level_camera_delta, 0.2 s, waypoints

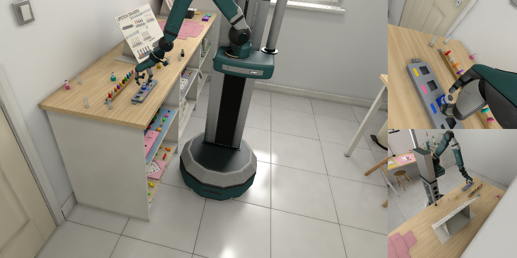R -221 676 1231, -3 100 1, -98 -3 -19, 17, tips 15 25 124, 15 69 126, 6 44 71. Base. Camera 1526, 4 62 79, 100 -6 0

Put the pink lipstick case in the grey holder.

R500490500500500500499t500500500i500500500m500500501 B500500500
